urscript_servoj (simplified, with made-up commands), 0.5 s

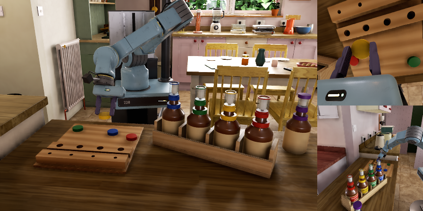R joints -33 58 -72 117 90 56 86, 595 -146 133, 53 -18 -83, -30 -95 1, 39. Torso joints 469. Base. Camera 1453 -63 464, -93 13 -35, 13 99 1
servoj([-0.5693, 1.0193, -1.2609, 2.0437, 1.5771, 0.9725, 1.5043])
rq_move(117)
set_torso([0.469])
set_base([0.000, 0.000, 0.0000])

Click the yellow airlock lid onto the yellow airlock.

servoj([-0.8196, 0.9170, -1.3730, 1.9688, 1.3119, 0.9348, 1.8098])
rq_move(145)
set_base([0.000, 0.000, -0.0001])
